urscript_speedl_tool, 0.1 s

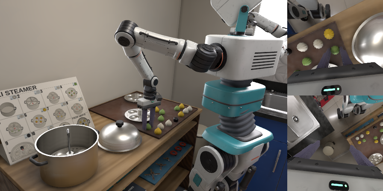R 610 162 1335, 0 100 0, -98 0 -20, 128. L 50 532 1008, 0 100 0, -77 0 -63, 39. Base. Camera 558, 2 33 94, 100 -5 0

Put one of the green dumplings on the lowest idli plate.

speedl(in_tool([0.000, 0.000, 0.000, 0.00, 0.00, 0.00]), a=5) # right
rq_move(0) # right
speedl(in_tool([0.000, 0.000, 0.000, 0.00, 0.00, 0.00]), a=5) # left
rq_move(184) # left
set_base([0.000, 0.000, 0.00])
